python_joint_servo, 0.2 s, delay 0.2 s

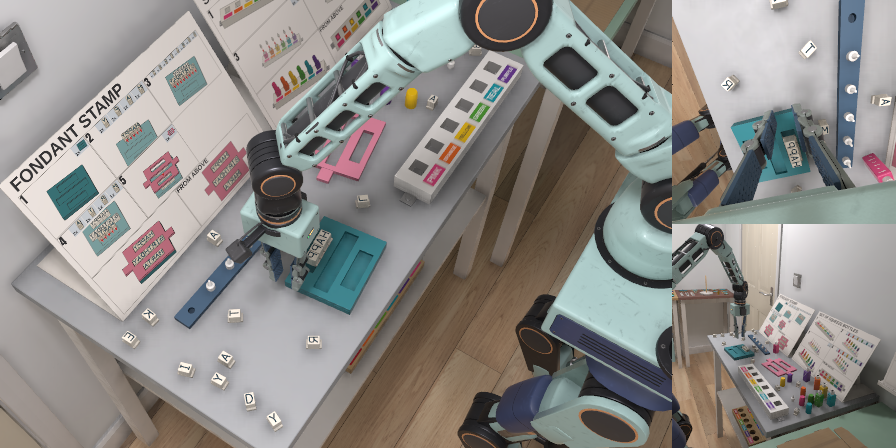R joints -18 44 17 98 -18 41 -53, 474 261 78, 0 0 -100, 99 12 0, 26. Torso joints 411. Base. Camera 75 722 1156, 30 -45 -84, -83 -55 0
arm.servo_j([-0.310, 0.766, 0.299, 1.715, -0.318, 0.712, -0.918])
arm.gripper.move(0.026)
torso.move(0.411)
base.move(0.000, 0.000, 0.000)

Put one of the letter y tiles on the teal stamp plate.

arm.servo_j([-0.490, 0.878, 0.294, 1.481, -0.312, 0.824, -0.781])
